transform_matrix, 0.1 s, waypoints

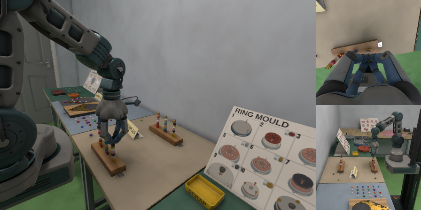R 299 -76 132, 0 0 -100, -84 -55 0, 8, tips 0 -12 157, 14 0 157, 0 14 157, -12 0 157. Base. Camera 79 -560 442, 64 71 -31, 76 -65 7
matrix: 0.548 -0.836 0.000 0.299 -0.836 -0.548 0.004 -0.076 -0.004 -0.002 -1.000 0.132; gripper: 0.008; thumb: 0.000 -0.012 0.157; index: 0.014 0.000 0.157; middle: 0.000 0.014 0.157; ring: -0.012 0.000 0.157
base: 0.000 0.000 0.000

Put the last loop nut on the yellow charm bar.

matrix: 0.595 -0.804 0.000 0.299 -0.804 -0.595 0.004 -0.076 -0.004 -0.002 -1.000 0.130; gripper: 0.014; thumb: 0.000 -0.016 0.157; index: 0.018 0.000 0.157; middle: 0.000 0.018 0.157; ring: -0.017 0.000 0.157
